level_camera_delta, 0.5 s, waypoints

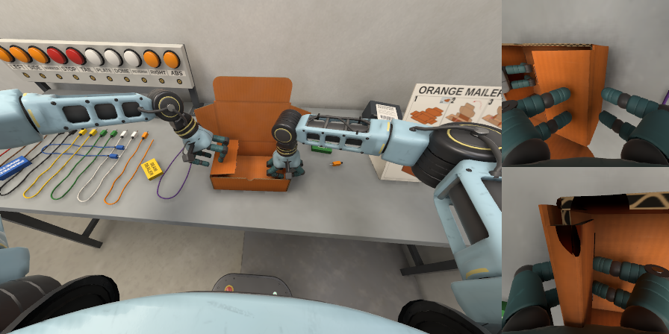R 125 503 345, 14 99 0, -99 14 4, 3, tips 19 -6 106, 19 14 104, -19 14 105, -19 -5 106. L -109 430 353, 41 91 -1, -91 41 3, 35, tips 18 26 110, 19 -25 110, -19 -26 110, -19 26 111. Base. Head 4 53. Camera 501, 0 80 60, 100 0 0

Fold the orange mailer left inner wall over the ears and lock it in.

R502513500499500501497t500507494i500490492m500488491r500512489 L503522502500500519502t500500500i500498502m500498501r500500500 B500500500 E500500
